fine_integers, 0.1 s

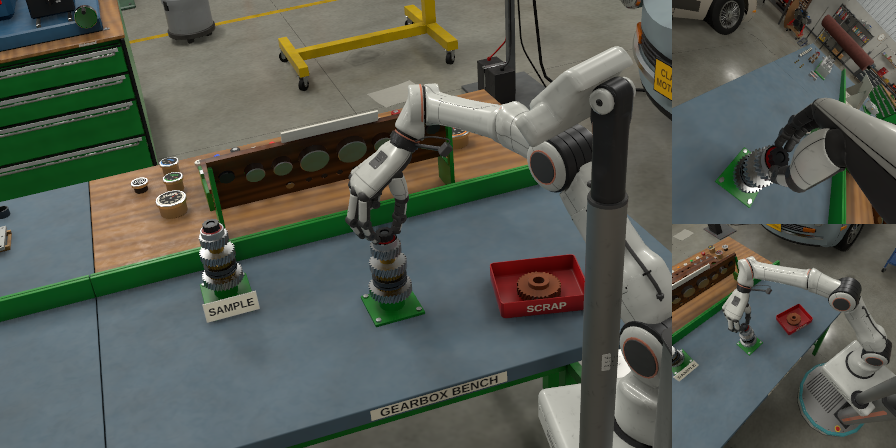R 582 419 213, 1 0 -100, -33 94 0, 36, tips 21 37 178, 34 92 178, 9 96 179, -14 57 94, -30 56 85. Base. Camera -1033 524 1249, 85 0 -53, -8 -99 -12
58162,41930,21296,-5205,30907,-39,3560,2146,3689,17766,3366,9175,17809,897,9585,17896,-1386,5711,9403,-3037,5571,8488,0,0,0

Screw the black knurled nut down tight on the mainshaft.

58134,41924,21197,-5205,30918,-68,1993,2346,5689,17166,3266,8775,17609,897,8785,17496,-1386,5711,9003,-2937,5571,8088,12,7,-1
